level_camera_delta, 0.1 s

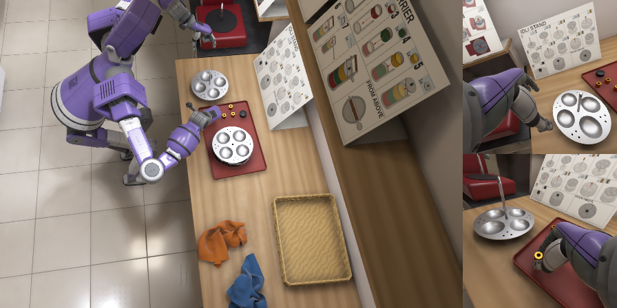R -6 1527 947, -23 90 37, 85 0 53, 6, tips 16 32 124, 16 64 125, 7 43 74, -10 40 66. L -31 1367 1217, 8 96 -27, -96 0 -28, 52, tips 15 -2 124, 15 -93 125, 6 -44 74, -10 -40 66. Base. Camera 1551, 6 90 44, 100 -7 0

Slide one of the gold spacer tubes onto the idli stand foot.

R500500500500500500495t499504500i500497500m500500501r500500501 L500500500500500500501t500500500i500500500m500500500r500500500
